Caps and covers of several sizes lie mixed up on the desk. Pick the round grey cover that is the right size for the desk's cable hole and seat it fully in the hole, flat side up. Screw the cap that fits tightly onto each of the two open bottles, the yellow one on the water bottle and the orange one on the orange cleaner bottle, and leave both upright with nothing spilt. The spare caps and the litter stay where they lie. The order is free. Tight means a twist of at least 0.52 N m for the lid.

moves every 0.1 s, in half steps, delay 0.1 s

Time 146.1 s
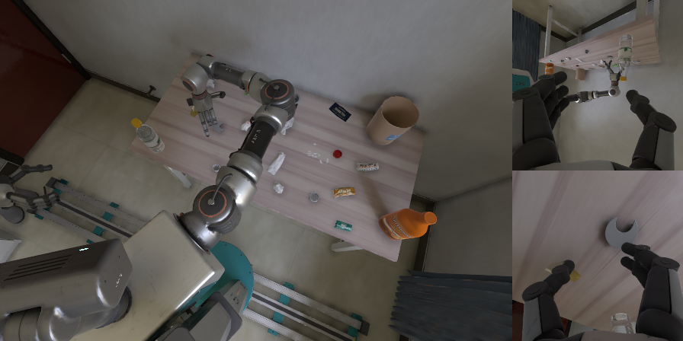C569 R447736404501600500531500405071t500455645i523543646m500543647r477602629e519659366 L340683309579548538456500590089t500554645i523447646m500447647r477447647e298686209

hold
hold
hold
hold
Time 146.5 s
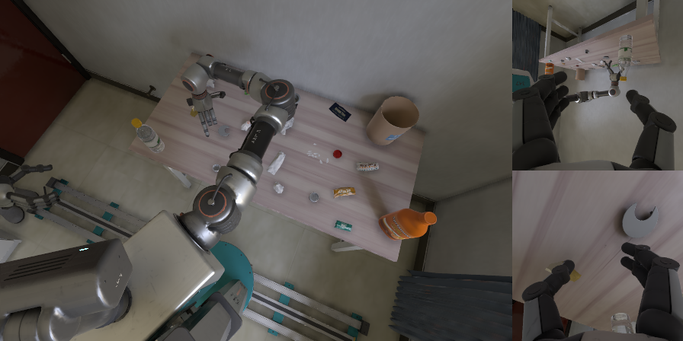C569 R447736404500600500531500405071t500455645i523543646m500543647r477602629e519659366 L340683309579548538456500590089t500554645i523447646m500447647r477447647e298686209

R505500493
R514500486
R525500478
R534500471
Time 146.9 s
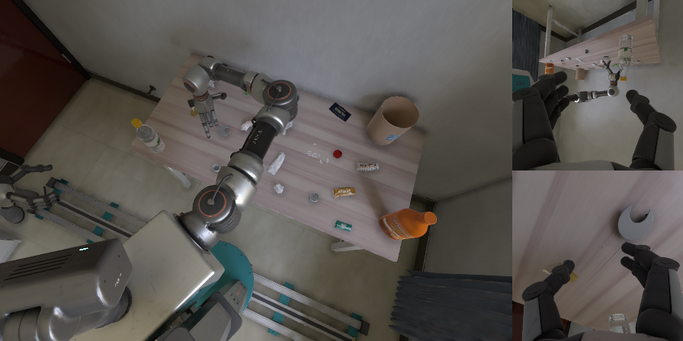C569 R449736402500600500531500405071t500455645i523543646m500543647r477602629e520659365 L340683309579548538456500590089t500554645i523447646m500447647r477447647e298686209

R538500467
R536500469
R527500476
R516500484
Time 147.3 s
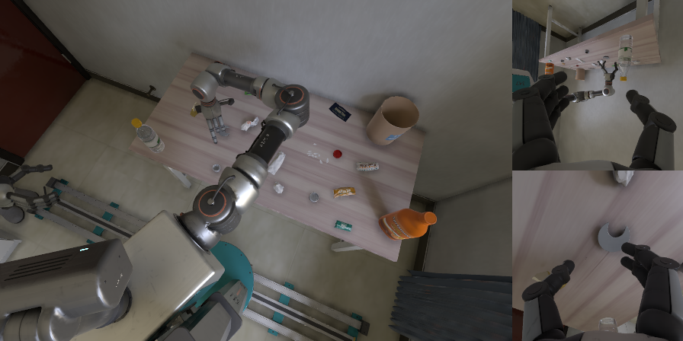C569 R457736395500600501531500405071t500455645i523543646m500543647r477602629e529658361 L340683309579548538456500590089t500554645i523447646m500447647r477447647e298686209

R507500493
hold
R500500500
hold
R502500498
R505504495
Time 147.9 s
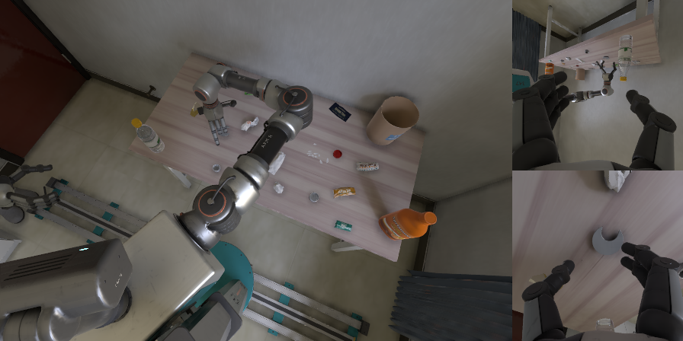C569 R458736393500600500531500405071t500455645i523543646m500543647r477602629e531657359 L340683309579548538456500590089t500554645i523447646m500447647r477447647e298686209

R513510490
R518520483
R520528481
R515532488
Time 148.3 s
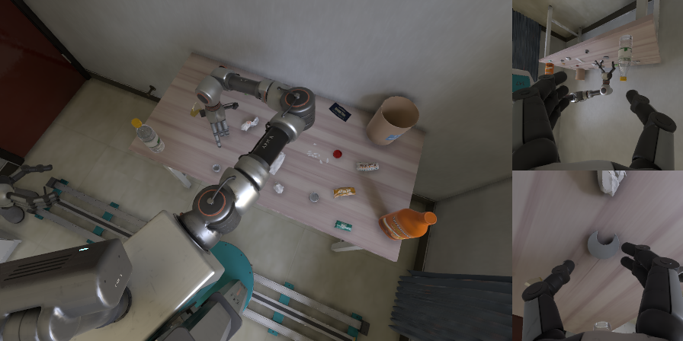C569 R461738391501600500531500405071t500455645i523543646m500543647r477602629e533657358 L340683309579548538456500590089t500554645i523447646m500447647r477447647e298686209

R507534495
R502526498
R500516498
R500508500
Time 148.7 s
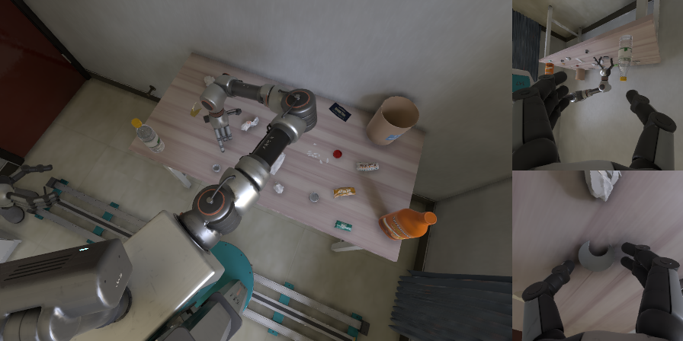C569 R463745389501600500531500405071t500455645i523543646m500543647r477602629e534658357 L340683309579548538456500590089t500554645i523447646m500447647r477447647e298686209

hold
hold
hold
Rt500506500i500494500m500494500
Rt500512500i500488500m500489500
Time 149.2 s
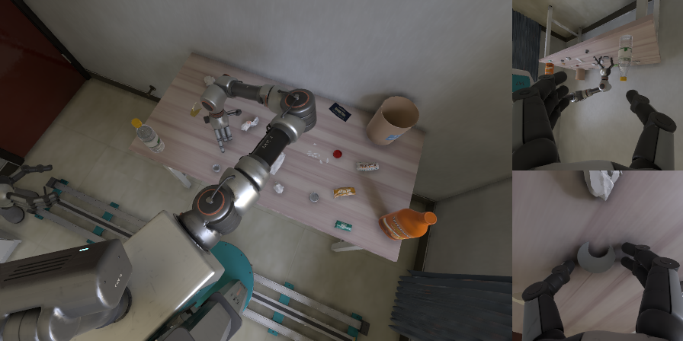C569 R463746389501600500531500405071t500455645i523543646m500544646r477602629e534658357 L340683309579548538456500590089t500554645i523447646m500447647r477447647e298686209

Rt500512500i500488500m500488500
Rt500512500i500488500m500488500
Rt500506500i500495500m500489500
Rt500499500i500501500m500495500
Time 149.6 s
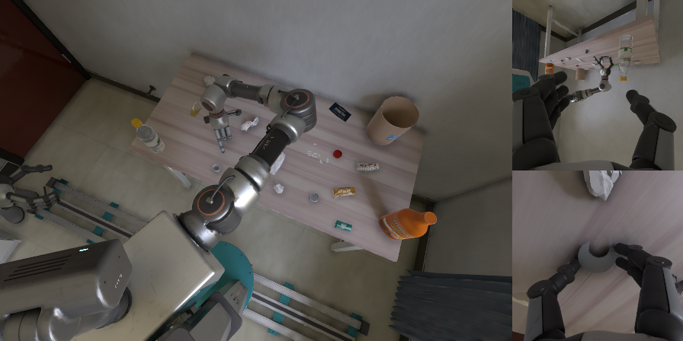C569 R463746389501600500531500405052t500465645i523532646m500534646r477602629e534658357 L340683309579548538456500590089t500554645i523447646m500447647r477447647e298686209

Rt500503499i500498500m500499500r500499501
Rt500508498i500495499m500496499r500495504
Rt500512498i500492499m500494499r500494505
Rm500493499r500494505
R500496500i500491499m500492499r500494505
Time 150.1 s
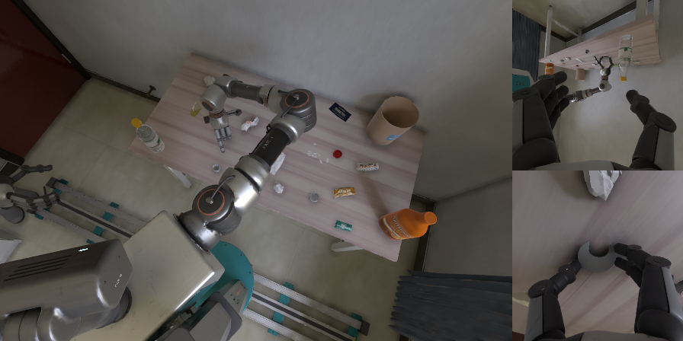C569 R463746389501600500531500405049t500466645i523532646m500533646r477599632e534658357 L340683309579548538456500590089t500554645i523447646m500447647r477447647e298686209

R500488500r500493505
R504474501500504502500r500493505
R508458503500510500500r500493504
R521454505500522500500r500493504
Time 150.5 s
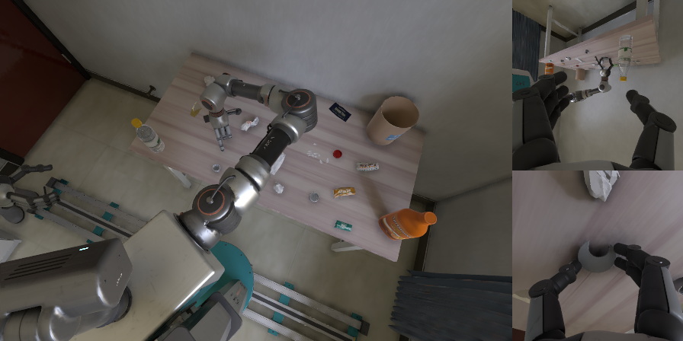C569 R463743389500600500530500405048t500466645i523532647m500533646r477591638e535658356 L340683309579548538456500590089t500554645i523447646m500447647r477447647e298686209

R538458509500536500500r500493504
R552468515500552500500r500493504
R565480517500568500500
R573486520500576500500
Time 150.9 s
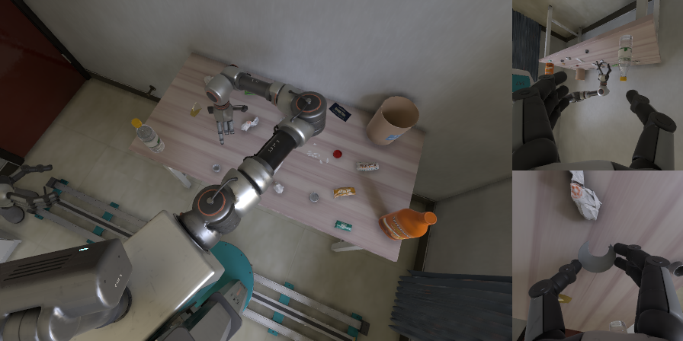C569 R471734391500600500504500400048t500466645i523532647m500533646r477583643e541655352 L340683309579548538456500590089t500554645i523447646m500447647r477447647e298686209

R576488522500578500500
R575490520500578500500
R577490520500578498500
R577490520500580498500e528498466 Le502500500
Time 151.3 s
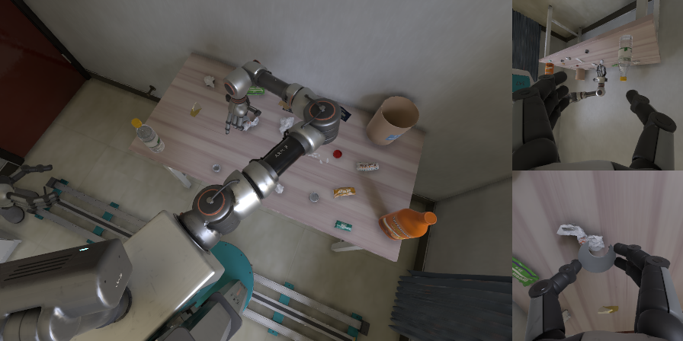C569 R487731396500600500447500415048t500466645i523532647m500533646r477580644e549652344 L340683309579548538456500590089t500554645i523447646m500447647r477447647e298686209

R577490520500580500500
R576490522502576500500
R576492528502572500500
R576492538500564500500
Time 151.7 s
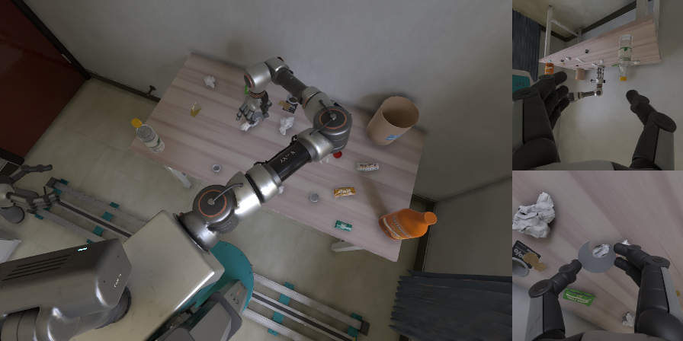C569 R504729400500600500408500460048t500466645i523532647m500533646r477580644e554651337 L340683309579548538456500590089t500554645i523447646m500447647r477447647e298686209

R575494548500554500500
R575498561500546498500
R576500568500538498500
R574500573502534500500
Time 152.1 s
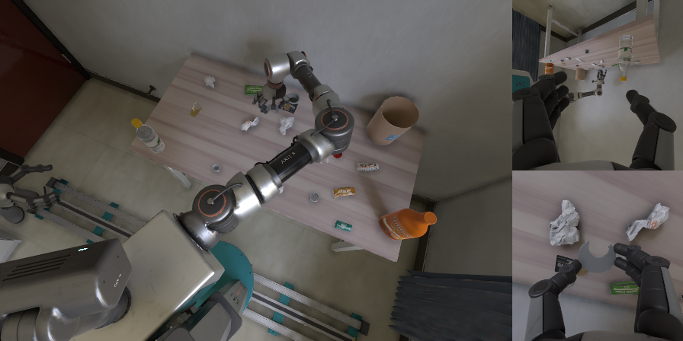C569 R521727411500600500400500502048t500466645i523532647m500532646r477580644e554651337 L340683309579548538456500590089t500554645i523447646m500447647r477447647e298686209

R575500577502532500500
R572500571502530498500
R563502562502528498500
R547500550502520498500
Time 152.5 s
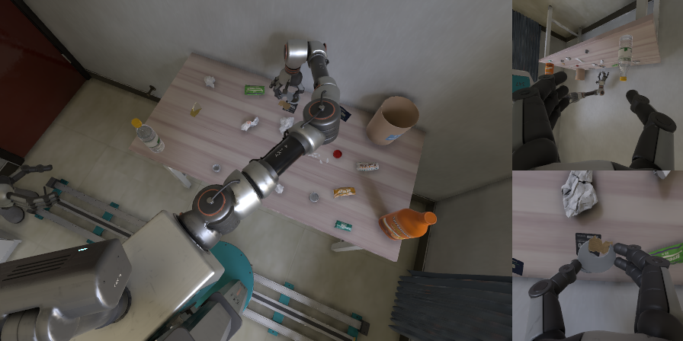C569 R537727427500600499404500528048t500466645i523532647m500532646r477580644e547653346 L340683309579548538456500590089t500554645i523447646m500447647r477447647e298686209

R531500534502512498500
R517500520502508498500
hold
hold
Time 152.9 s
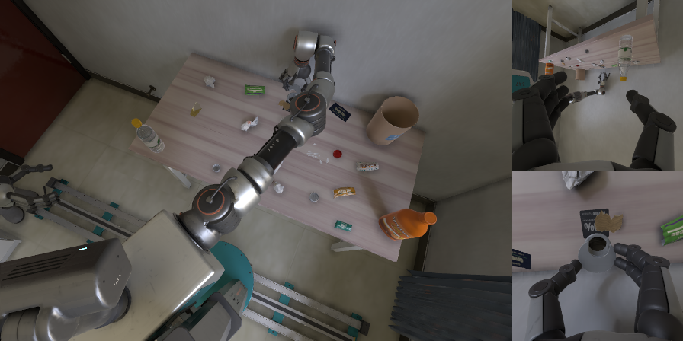C569 R545727435500600500408500539048t500466645i523532647m500532646r477580644e539655353 L340683309579548538456500590089t500554645i523447646m500447647r477447647e298686209

R500500500
hold
R500506502
R503516504
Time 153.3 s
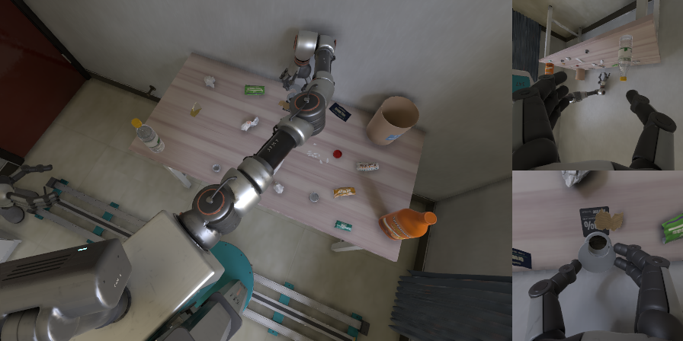C569 R545727435500600500408500539048t500466645i523532647m500532646r477580644e539655353 L340683309579548538456500590089t500554645i523447646m500447647r477447647e298686209

R503530508
R506544513
R508550513
R506548511
